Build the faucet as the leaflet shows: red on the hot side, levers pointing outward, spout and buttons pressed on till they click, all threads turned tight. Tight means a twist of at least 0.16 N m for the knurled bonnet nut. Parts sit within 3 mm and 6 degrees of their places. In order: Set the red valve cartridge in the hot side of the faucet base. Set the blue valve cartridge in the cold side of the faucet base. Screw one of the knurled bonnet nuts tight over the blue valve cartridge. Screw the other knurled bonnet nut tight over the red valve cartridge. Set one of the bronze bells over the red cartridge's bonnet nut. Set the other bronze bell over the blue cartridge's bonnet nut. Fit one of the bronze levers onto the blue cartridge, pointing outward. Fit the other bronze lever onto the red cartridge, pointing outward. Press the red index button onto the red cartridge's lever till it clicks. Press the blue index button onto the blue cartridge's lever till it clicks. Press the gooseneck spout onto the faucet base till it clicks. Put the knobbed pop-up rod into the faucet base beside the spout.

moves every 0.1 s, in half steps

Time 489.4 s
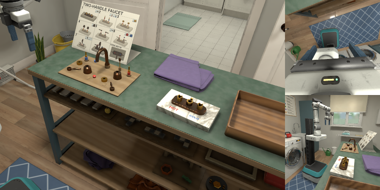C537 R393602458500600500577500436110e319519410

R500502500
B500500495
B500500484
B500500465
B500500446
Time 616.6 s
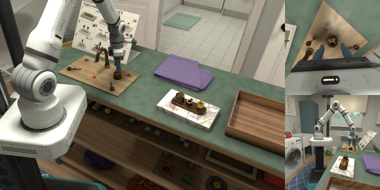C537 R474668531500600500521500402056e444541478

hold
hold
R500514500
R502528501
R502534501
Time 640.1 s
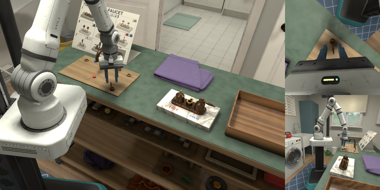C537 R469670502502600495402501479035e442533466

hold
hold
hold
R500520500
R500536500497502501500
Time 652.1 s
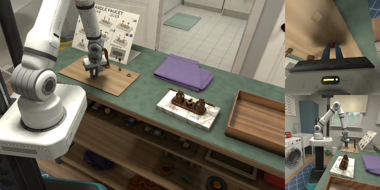C537 R442680530484595527412499452017e438540480

R550462470500478500500
R572460460500472500500
R586462454500468500500
R589466451498466499500
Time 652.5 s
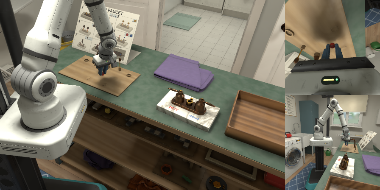C537 R456671522479595524424500435017e444536470

R592470450498466499500
R593474452498466499500
R595476453500464500500
R595476453500464500500
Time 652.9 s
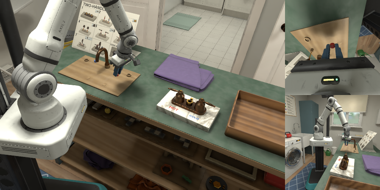C537 R476664511474595518443500418017e453535462

R595476453498466499500
R597478454498466499500
R597482454500464500500
R597482454500464500500
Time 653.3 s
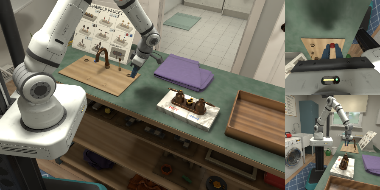C537 R498659500470595510466500406017e463538457

R597484454498466499500
R597484454499466497500
R597486454501466498500
R600488452500466500500
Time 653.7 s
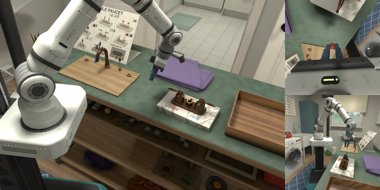C537 R516655491469595503489500401017e473544454

R600492452500466500500
R599496454500466500500
R594500455498466499500
R588506457498468499500
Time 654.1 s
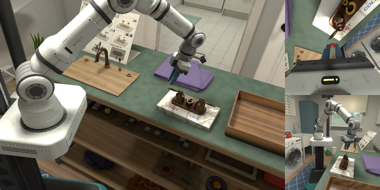C537 R538653481469595495514500401017e484554452

R564516470501476498500
R537522483501484498500
R515516492
R505508497
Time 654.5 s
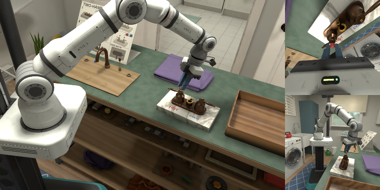C537 R550656475470595490530500405017e490561451

hold
R500502500
hold
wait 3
R500502500500498500500
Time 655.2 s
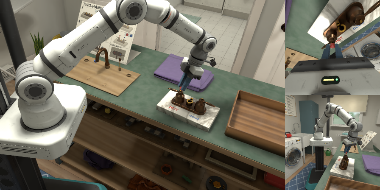C537 R551656475471595490530500405017e490561451

hold
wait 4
R500500500
hold
hold
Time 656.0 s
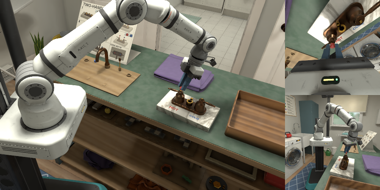C537 R551656475471595490531500405017e490561451

hold
R498508499
R497516501
R497518501
R500516500
